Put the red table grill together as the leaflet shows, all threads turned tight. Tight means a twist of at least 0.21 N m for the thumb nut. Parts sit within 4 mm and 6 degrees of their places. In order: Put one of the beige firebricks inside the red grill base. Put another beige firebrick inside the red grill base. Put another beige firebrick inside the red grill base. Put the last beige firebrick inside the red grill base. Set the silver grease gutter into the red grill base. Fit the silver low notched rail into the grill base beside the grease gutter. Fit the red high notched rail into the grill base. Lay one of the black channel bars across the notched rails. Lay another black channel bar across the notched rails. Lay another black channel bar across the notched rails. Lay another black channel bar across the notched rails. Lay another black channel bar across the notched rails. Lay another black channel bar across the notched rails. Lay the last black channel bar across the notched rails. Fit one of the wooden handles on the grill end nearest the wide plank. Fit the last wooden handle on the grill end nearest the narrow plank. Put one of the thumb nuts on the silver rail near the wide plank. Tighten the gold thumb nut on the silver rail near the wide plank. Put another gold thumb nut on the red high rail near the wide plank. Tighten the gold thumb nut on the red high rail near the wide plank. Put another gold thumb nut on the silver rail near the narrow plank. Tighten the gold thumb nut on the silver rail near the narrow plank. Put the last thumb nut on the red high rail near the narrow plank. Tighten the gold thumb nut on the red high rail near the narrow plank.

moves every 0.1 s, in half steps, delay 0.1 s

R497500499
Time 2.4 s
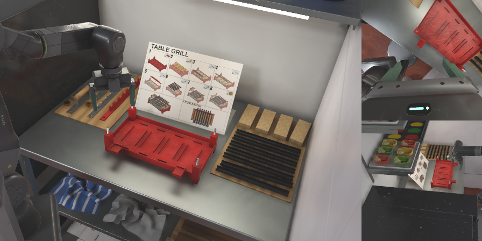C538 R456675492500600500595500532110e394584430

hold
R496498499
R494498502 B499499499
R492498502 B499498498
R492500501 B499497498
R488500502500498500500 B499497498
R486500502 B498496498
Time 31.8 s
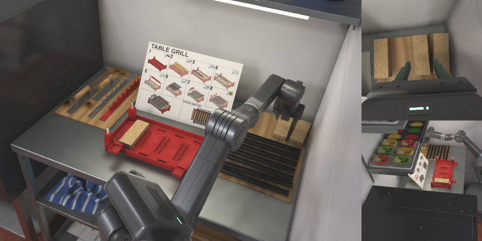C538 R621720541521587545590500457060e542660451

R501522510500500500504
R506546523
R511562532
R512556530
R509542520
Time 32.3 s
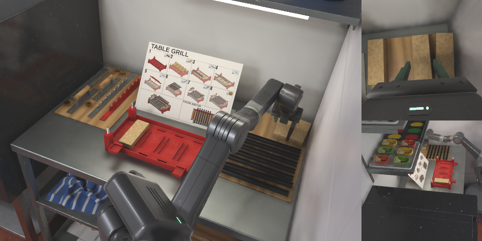C538 R623730547521587545590500457064e545669456

R504524513
R502512506
R501506502
R500500500
hold
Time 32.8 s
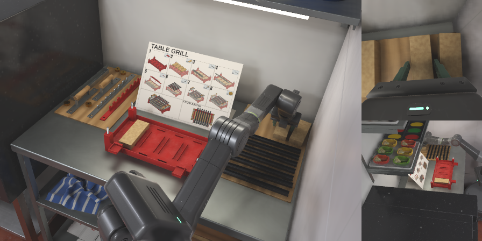C538 R625736550521587545590500457064e546673458

hold
R497498499500498500460
R497498499500498500460
R497500499500500500460
hold
R497500499500500500490
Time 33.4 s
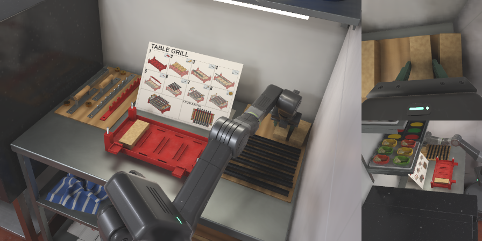C538 R625736550521587545591500458055e547674458

R497500499500500500490
R497500499500500500490
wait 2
R497470499
R495436497
R487402494
R475390487
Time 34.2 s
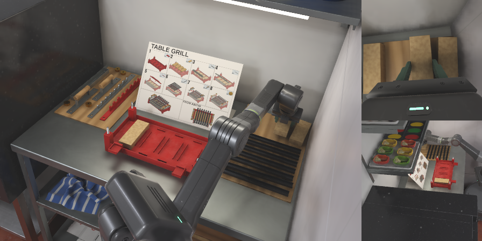C538 R624725550521587545591500458055e546671457

R455396477
R435414469
R415436460
R405454455
R401470455
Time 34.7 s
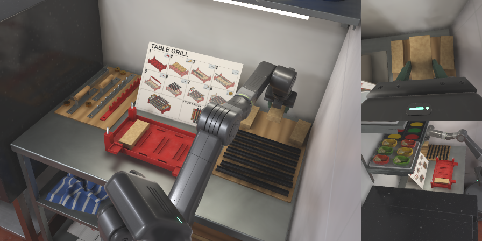C538 R606705541521587545591500458055e532648445

R397478456
R394484459
R393486464
R391490469
R390490473
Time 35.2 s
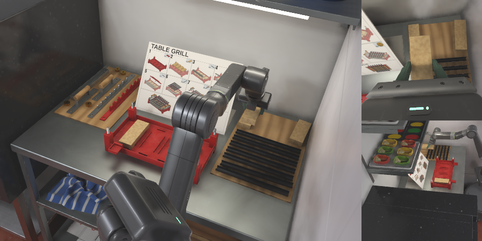C538 R575702530521587545591500458055e514632430

R389492477
R390494479
R389496482500498500500
R388496486
R388498486
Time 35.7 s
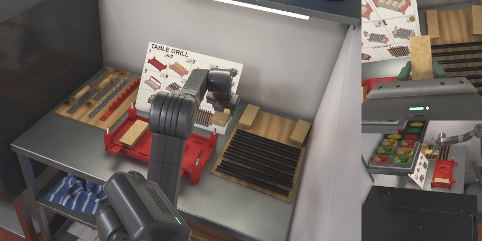C538 R548701526521587545591500458055e500625418

R390500486
R389502484
R389504484
R389508482
R391510481
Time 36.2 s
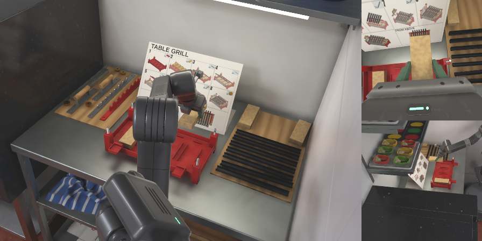C538 R518703522521587545591500458055e492622410

R392516479
R396522479
R403540479
R416558481500498500500
R441574486
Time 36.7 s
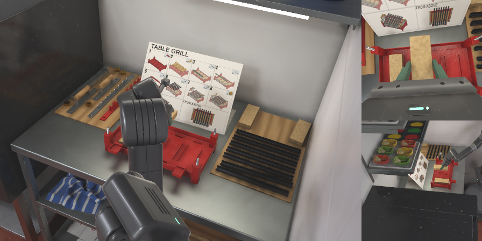C538 R492713517521586545591500458055e485622409

R463578491
R484562495
R495538497
R501518497
R503508497
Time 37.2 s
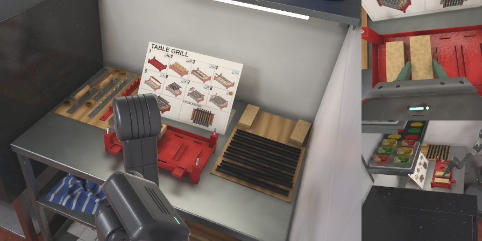C538 R486727517521587546591500459055e482624415

R503504497
hold
hold
R499496498
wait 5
R503498497
hold
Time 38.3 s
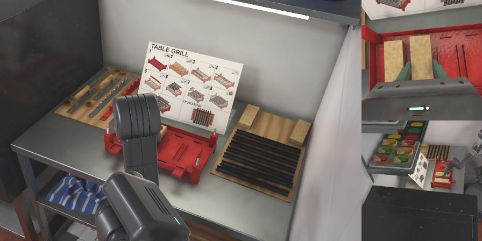C538 R487728517521587545591500459055e482624416

R503496497
hold
hold
R499498498
R499500496503498501500
R499504496
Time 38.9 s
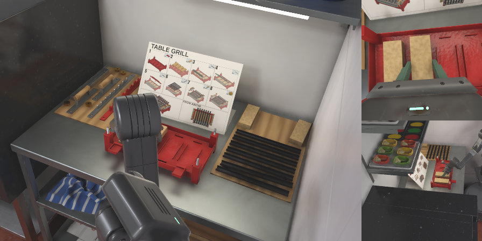C538 R487729516521587546591500459055e482624416

R501508497
R501510497
R499508498
R499504498
hold
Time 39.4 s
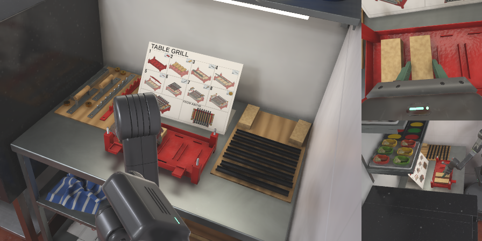C538 R487731516520587546592500460055e482625417

hold
R501502497500500500511
hold
hold
hold
hold
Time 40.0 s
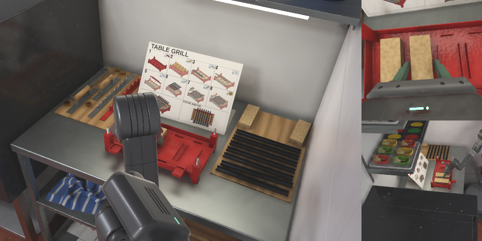C538 R487732516520587546592500460066e482625417

hold
R495472485
R493444473500500500506
R515430476
R547434491500502500512
R580448507
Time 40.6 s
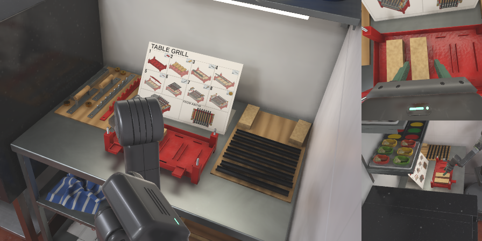C538 R491719512520586546591500459078e485621407

R597464521500500500507
R606474522
R607474518
R607472513
R609472511
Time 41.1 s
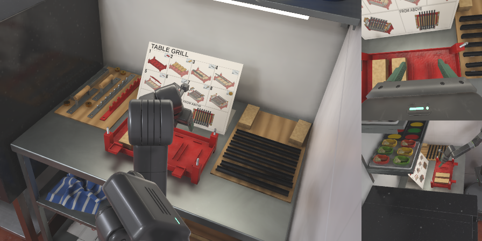C538 R518711517520587546591501460085e492621408

R608472509499502498500
R608470509
R607468507
R607468507
R607468511
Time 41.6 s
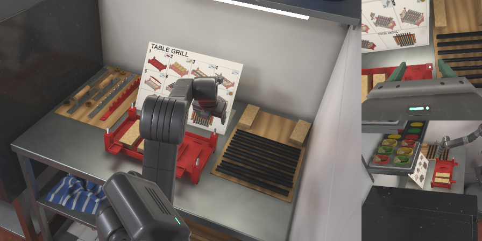C538 R548703520520587546591500459085e500623413

R604468514500502500500
R602464521
R598462529
R583462548
R567468564
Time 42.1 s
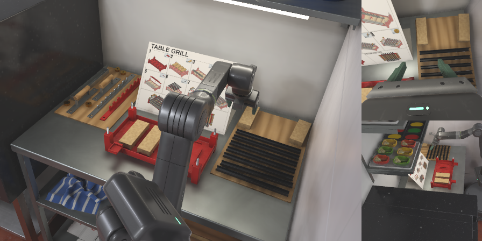C538 R576693530520587545591500458085e511629425

R550500576
R538540578
R533568573
R528580565
R524582553502502499500
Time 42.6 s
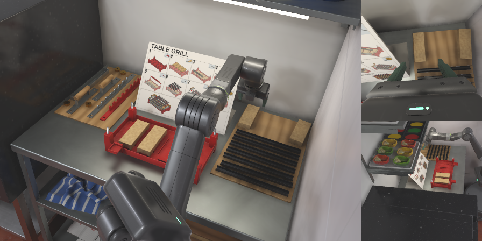C538 R586705548520587545591500458085e521644446

R519576544
R512556530
R508534518
R502516508
R501508504
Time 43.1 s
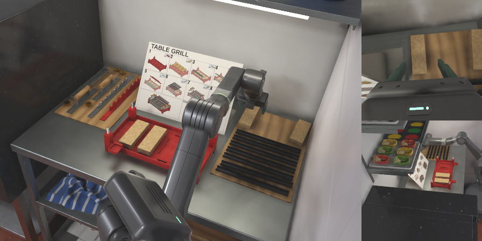C538 R589719556521587545591500458085e525653454

R499502503
hold
hold
R499498498
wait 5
R495498497
hold
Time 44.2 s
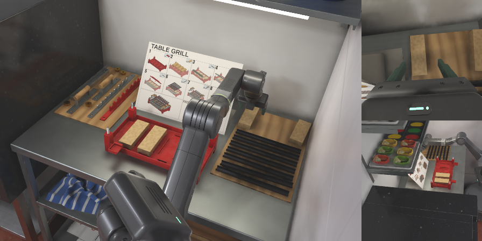C538 R589720556521587545591500458085e525653454

hold
hold
R509518508
R518542517
R516560529499500498500
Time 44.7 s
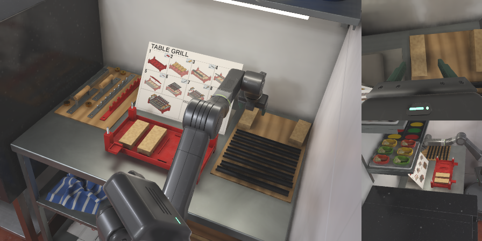C538 R591724558521587545591500458085e527657457

R507558534
R502544527
R502528514
R502514506
R501506504
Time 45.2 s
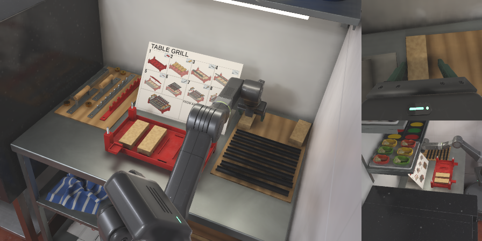C538 R593735564522587545591500458085e529665463

hold
hold
R497498499500500500460
R497500499500500500460
R499500498502500499460
R499498498
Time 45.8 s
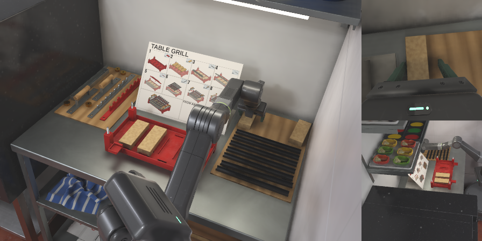C538 R593736565521586546591500458070e529666463

R499498498500502500460
R499498498500500500490
R499498498500500500490
R499498498500500500490
hold
hold
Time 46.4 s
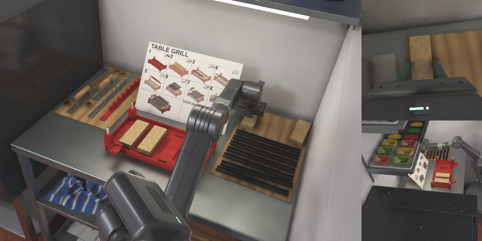C538 R593736565522586546591500458055e529666463

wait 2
R499468498
R499434496
R494402489
R490390476
R482394453
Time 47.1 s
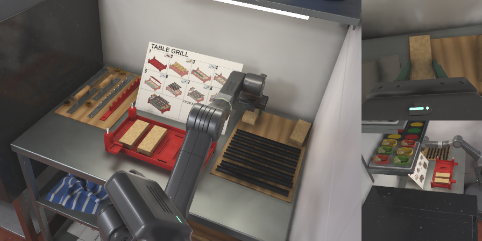C538 R593722563521586545591500457055e527660459

R478412432
R471438413
R466458402
R458476398
R452486398
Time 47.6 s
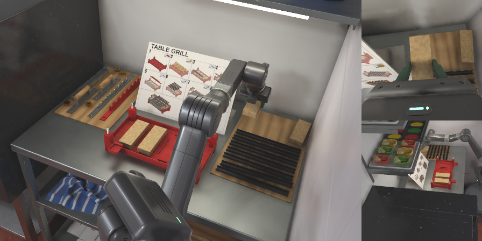C538 R585704540522586546591500457055e519638438

R440492406
R426494415498498501500
R411496428
R403498441
R397498456
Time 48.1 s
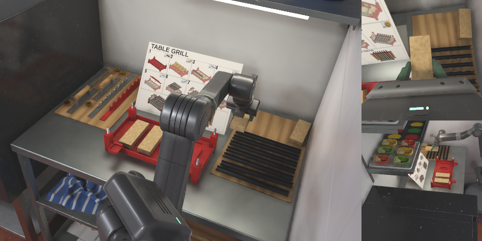C538 R567704520521586546591500458055e505625417

R392500466
R388500474
R388500478
R388502480
R389504482
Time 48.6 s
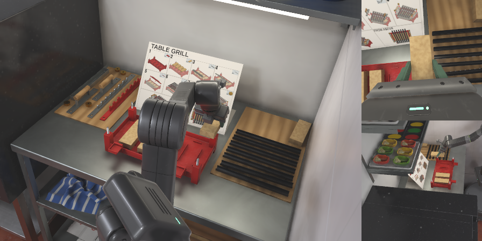C538 R535705512521587545591500458055e495620404

R389506484
R392512485
R404532489
R422554492
R451576497500498500500
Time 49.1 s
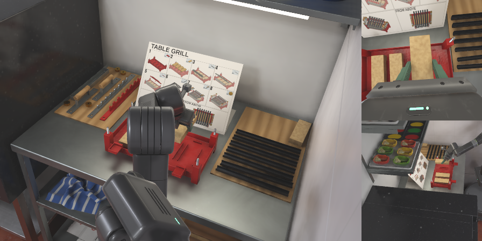C538 R510710508521587545591499458055e490620400

R476584497
R493568498
R499542498
R501520497
R501510497
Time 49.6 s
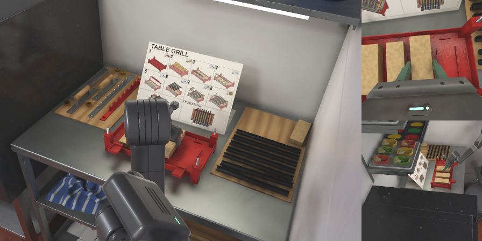C538 R505728508521587545591500459055e488622409

hold
hold
R499498498
hold
hold
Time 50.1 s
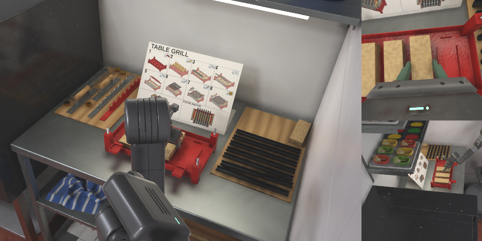C538 R505729508521587545591500459055e488622410

hold
hold
R501496497
R504498499
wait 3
R499496496503500501500
R498498494
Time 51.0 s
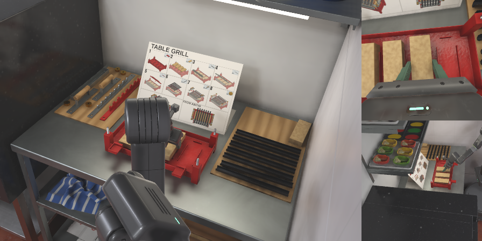C538 R505729509521587546591500459055e488622410

R498502494
R499508496
R499510498
R501510497
hold
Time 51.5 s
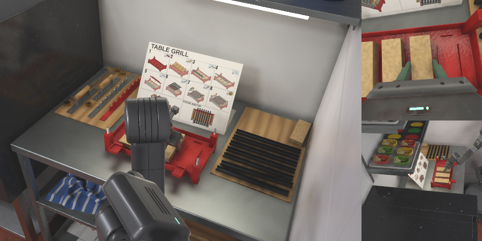C538 R505731508520586546591500459055e488622411

R499500498
hold
hold
R500502500500500500511
hold
hold
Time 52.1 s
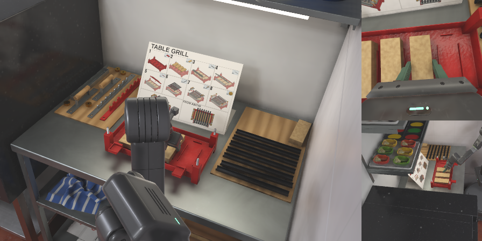C538 R505732508521586546591500459055e488622411

hold
hold
hold
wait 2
R495472485
R495446472500500500511
